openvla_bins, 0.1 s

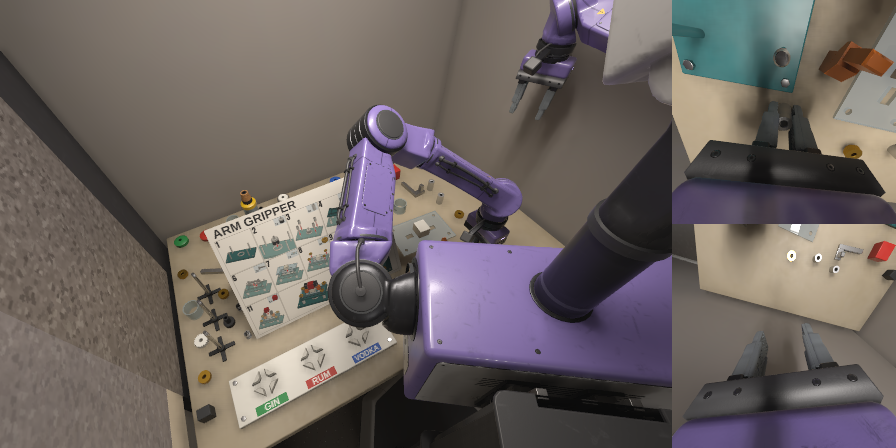R 468 -280 748, 7 64 76, -79 -44 44, 49. L 389 72 852, 8 64 77, -44 -67 60, 19. Base. Camera 747, -7 -64 -77

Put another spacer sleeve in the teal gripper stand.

128 128 128 128 128 128 133 123 121 116 128 128 128 1 128 128 128
